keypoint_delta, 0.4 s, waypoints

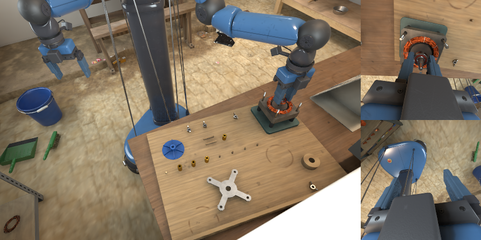R -415 454 586, 0 100 0, -100 0 -3, 94. L 314 518 484, 0 100 0, -96 0 -29, 31. Base. Camera 635, -5 79 62, 100 6 0

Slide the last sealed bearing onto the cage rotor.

R500500500 L500513500506499501495499498 B500500500
